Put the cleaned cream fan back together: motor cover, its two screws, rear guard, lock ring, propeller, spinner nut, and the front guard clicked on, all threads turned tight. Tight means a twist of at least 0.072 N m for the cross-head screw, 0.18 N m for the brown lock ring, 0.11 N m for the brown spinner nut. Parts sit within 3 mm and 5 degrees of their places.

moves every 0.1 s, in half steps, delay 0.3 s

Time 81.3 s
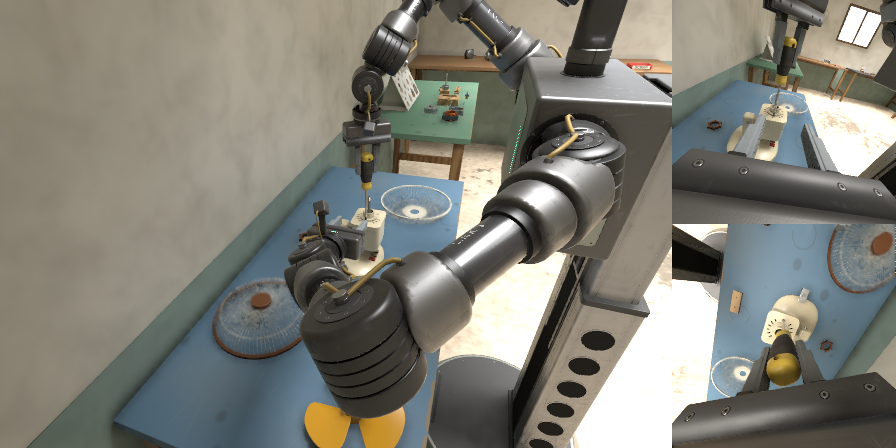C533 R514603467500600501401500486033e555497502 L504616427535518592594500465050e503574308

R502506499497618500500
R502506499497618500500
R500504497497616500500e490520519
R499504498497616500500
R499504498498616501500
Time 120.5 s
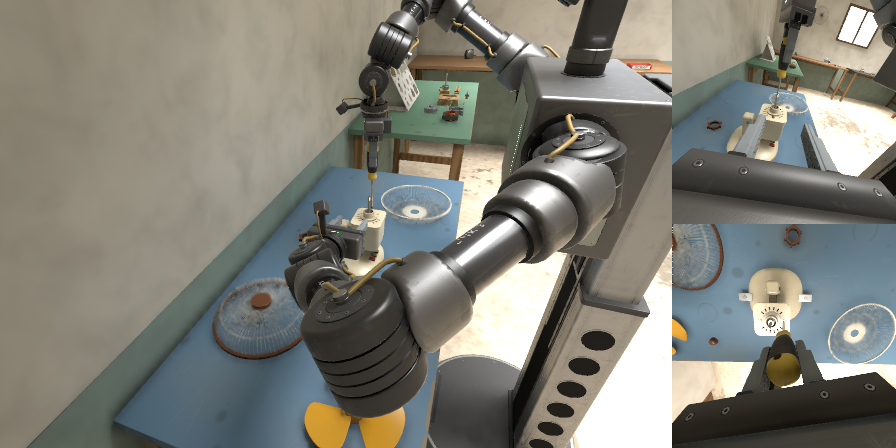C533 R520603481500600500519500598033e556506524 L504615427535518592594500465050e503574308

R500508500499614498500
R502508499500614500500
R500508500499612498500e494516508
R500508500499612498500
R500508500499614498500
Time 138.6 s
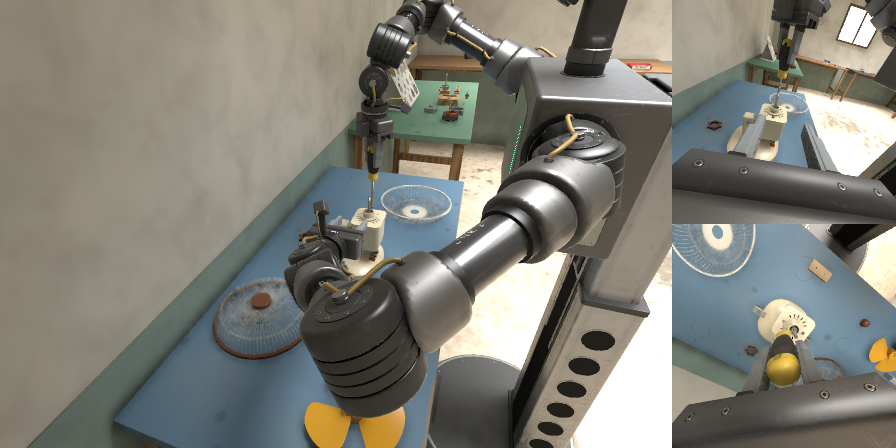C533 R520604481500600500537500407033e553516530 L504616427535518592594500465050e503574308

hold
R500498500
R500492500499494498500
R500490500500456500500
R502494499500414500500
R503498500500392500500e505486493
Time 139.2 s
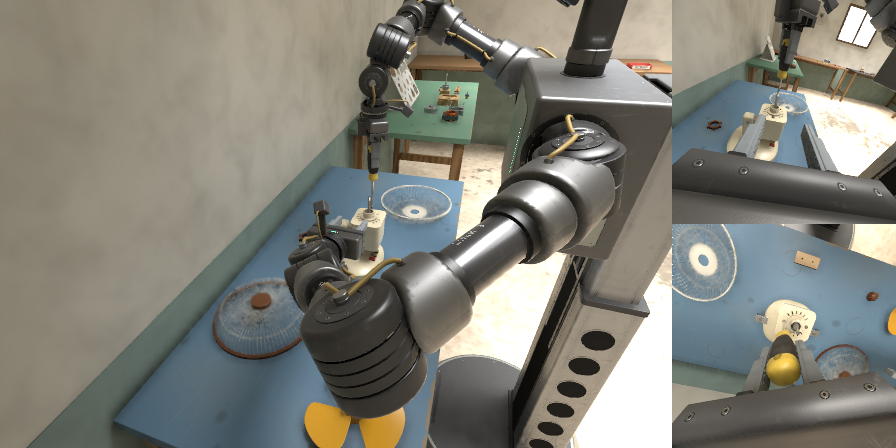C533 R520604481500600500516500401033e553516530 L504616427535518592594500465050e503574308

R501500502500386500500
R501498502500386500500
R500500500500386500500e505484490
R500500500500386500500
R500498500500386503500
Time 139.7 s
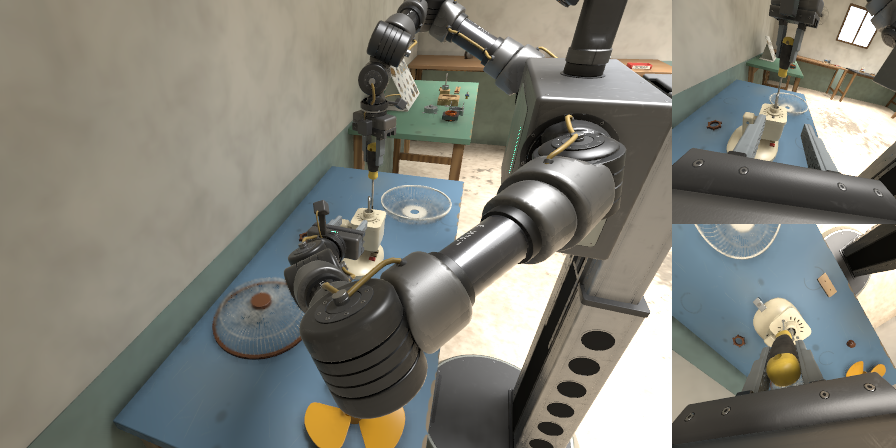C533 R520603481500600500577499436033e554513529 L504616427535518592594500465050e503574308

R500498500498386501500e506486495
R501500502500386500500
R501500502500384500500
R500500500500384500500e506484492
R500498500500386500500
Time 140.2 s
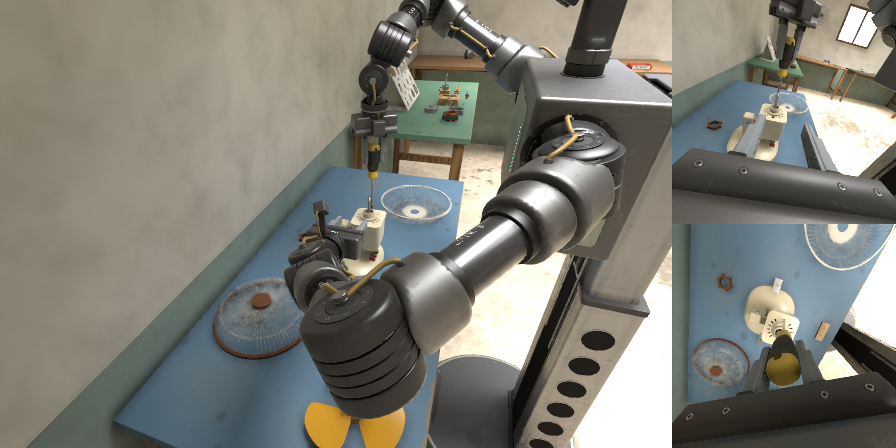C533 R520603481500600500595500532033e555510527 L504616427535518592594500465050e503574308

R500498500498386501500
R500498500498386501500e508484491
R501500502498384501500
R500500500500386500500
R500500500500386500500
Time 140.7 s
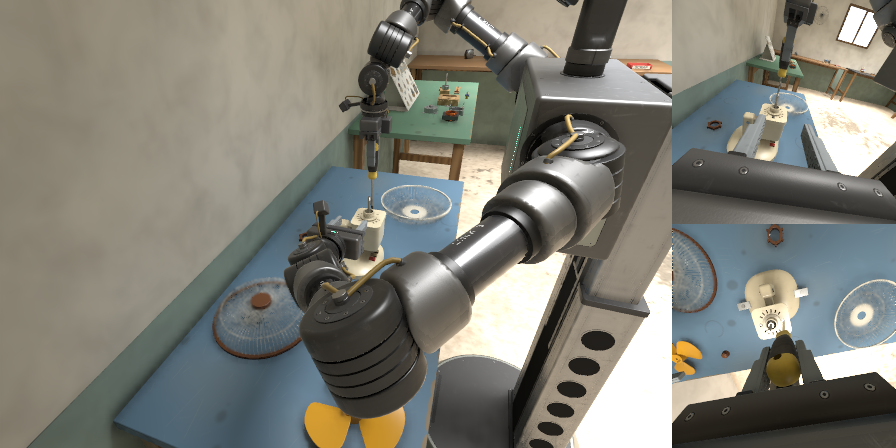C533 R520603481500600500522500598033e556506525 L504616427535518592594500465050e503574308

R499498498500384500500e505484485
R500498500498386501500
R500498500498386501500
R501500502500386500500e505484485
R501500502500386500500
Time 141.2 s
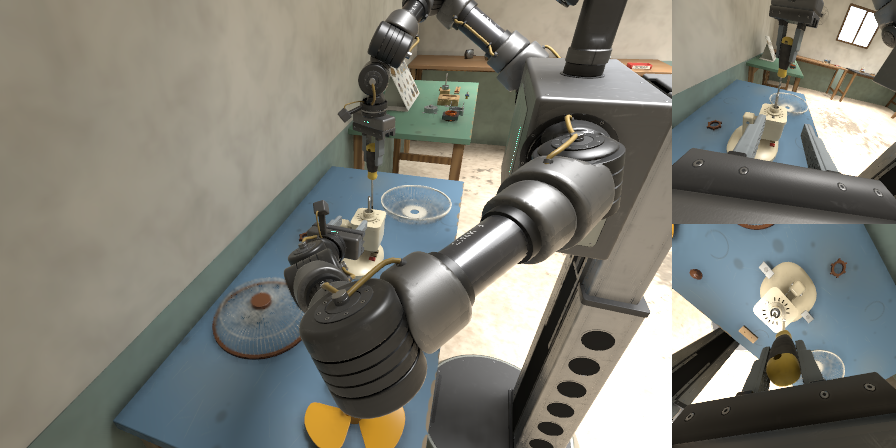C533 R520603481501600500428501569033e558503522 L504616427535518592594500465050e503574308

R502500499500392500500
R500506497500430500500
R500512500500480500500
R500510500500542500500
R501506502500588500500e495510510
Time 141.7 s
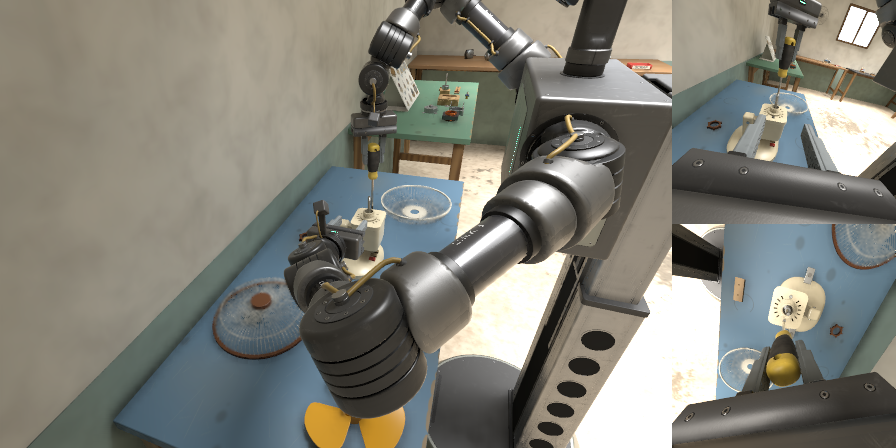C533 R520603481500600500403500476033e559499519 L504616427535518592594500465050e503574308

R501506502499610498500
R501506502499616498500
R501506502499616498500e494516511
R501504502499616498500
R501504502499616498500
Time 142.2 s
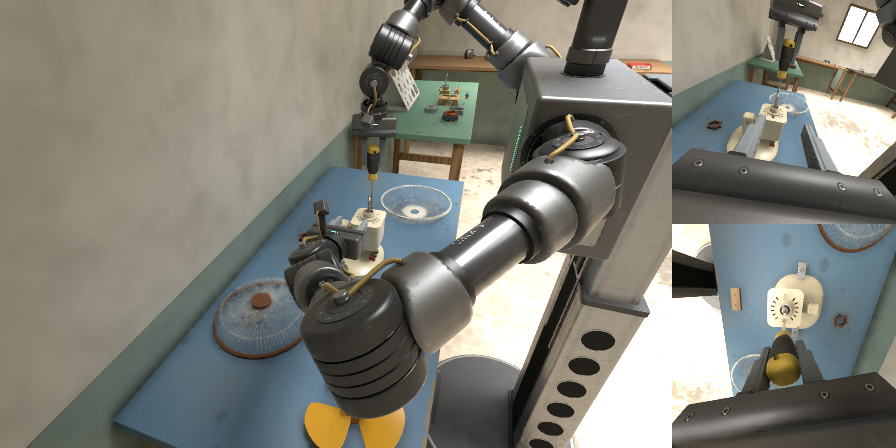C533 R520604481500600500401500514033e558501520 L504615427535518592594500465050e503574308

R500504500500618497500
R500504500500616497500e492516509
R503504500500616500500
R503504500500616500500
R503504500500618500500e494516511
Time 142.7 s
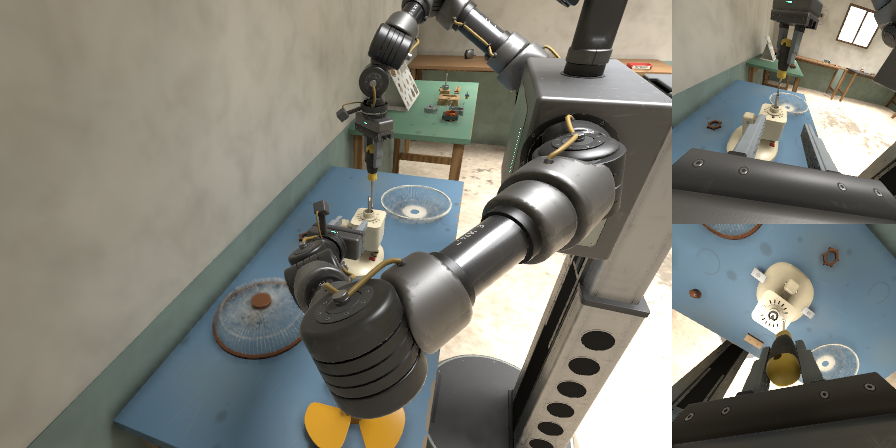C533 R520604481500600500461500592033e557505524 L504616427535518592594500465050e503574308

R500504500499616498500
R500504500499616498500
R500504500499618498500e492516507
R500504500499616498500
R500504500499616498500
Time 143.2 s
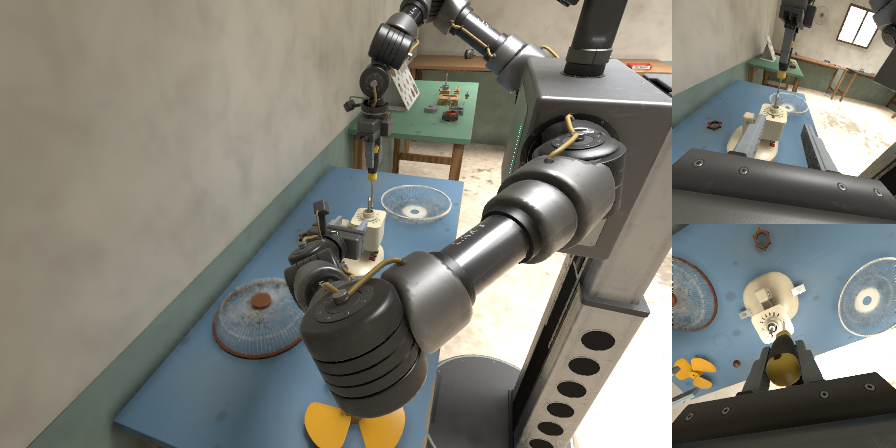C533 R520604481500600500558500582033e556508526 L504615427535518592594500465050e503574308

R502504499500618500500e495516507
R500504500500618500500
R500504500499616498500
R500504500499618498500e494516508
R500504500499618498500
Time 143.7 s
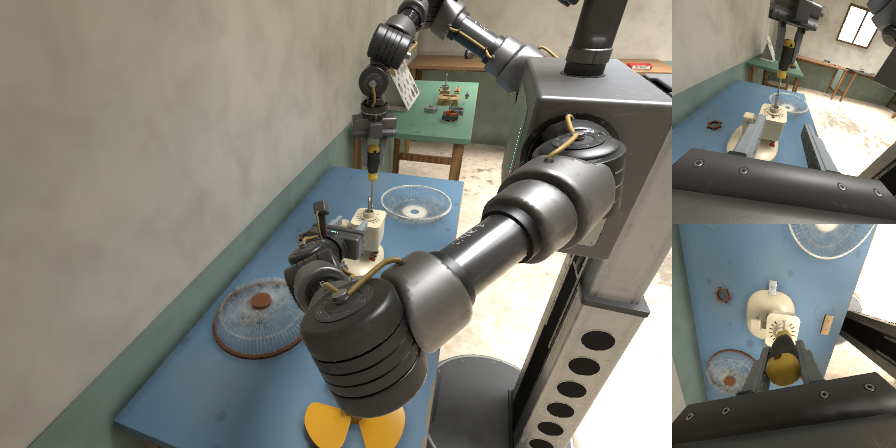C533 R520604481500600500600500493033e554512528 L504616427535518592594500465050e503574308

R501504502499618498500
R501504502499610498500e495516507
R500504500499570498500
R500504500500530500500
hold
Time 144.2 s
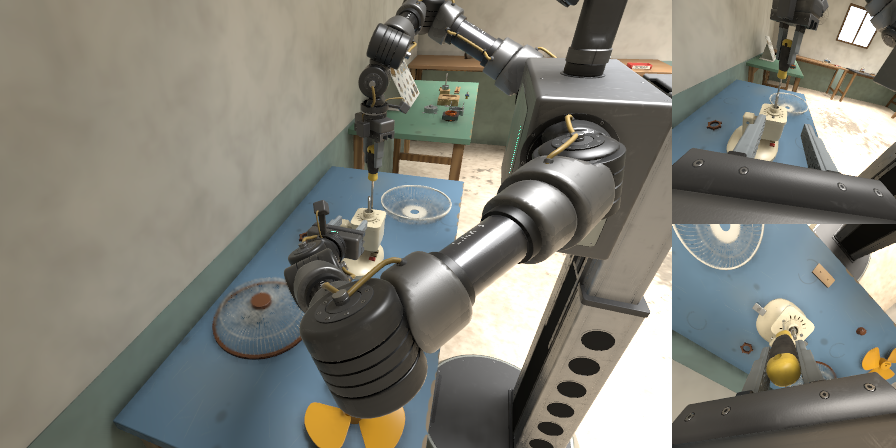C533 R520604481500600500545500411033e553516530 L504616427535518592594500465050e503574308

hold
hold
R500498500
R500492500499492498500
R500490500500454500500
R501494502500414500500
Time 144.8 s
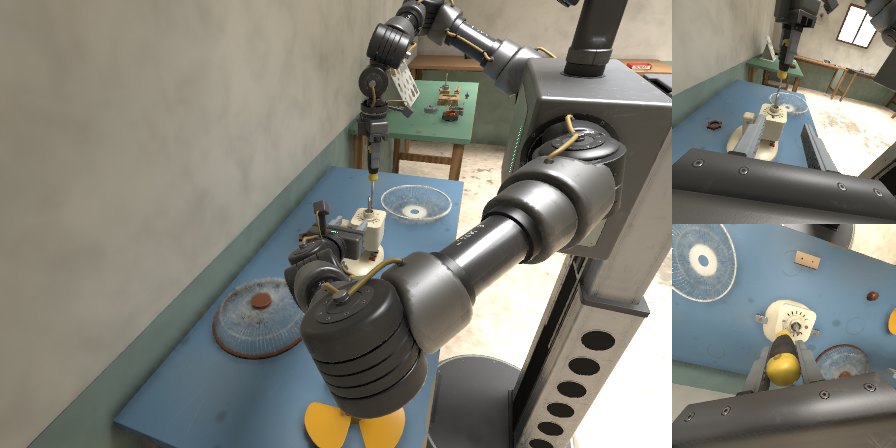C533 R520604481500600500516500401033e553516530 L504616427535518592594500465050e503574308

R503498500500392500500e505484493
R502500499500388500500
R500498500500384500500
R500500500500386500500e506486492
R501498502498386501500
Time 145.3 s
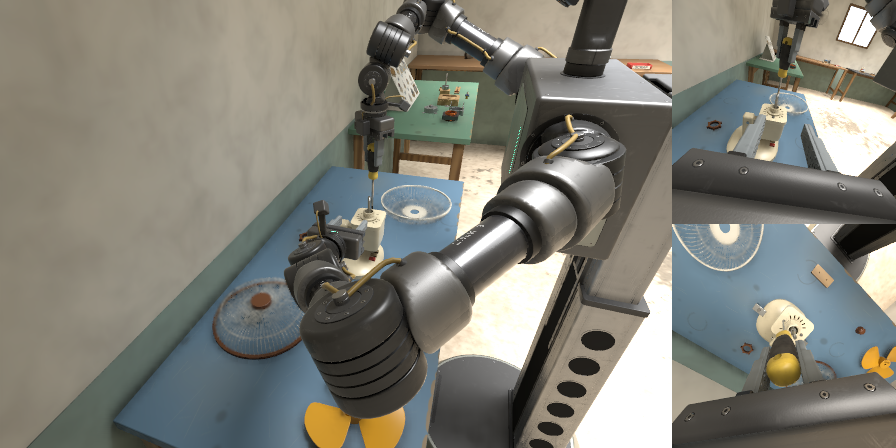C533 R520603481500600500562499421033e554514530 L504615427535518592594500465050e503574308

R501498502498386501500
R501498502501386502500e506482492
R500500500501386502500
R500500500500386500500
R500500500500386500500e506486492
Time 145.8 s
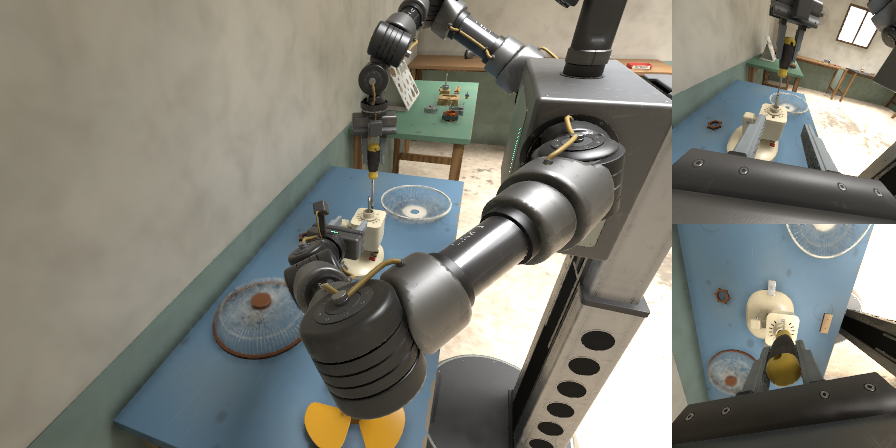C533 R520603481500600499599500512033e555511528 L504616427535518592594500465050e503574308

R500500500500386500500
R500498500500384500500
R500498500498386501500e506484492
R500500500498386501500
R500500500500386500500
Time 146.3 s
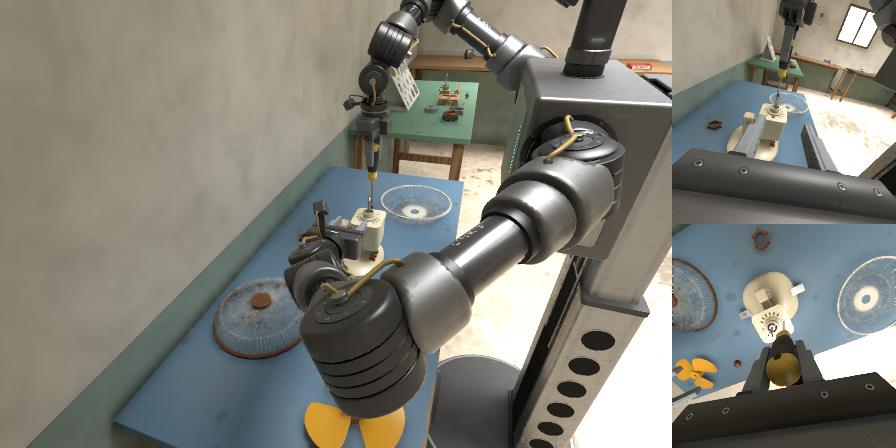C533 R520603481500600500541500591033e556507525 L504616427535518592594500465050e503574308

R500500500500386500500e505486488
R500498500500386500500
R500498500500386500500
R500498500500386500500e507484486
R500500500498386501500
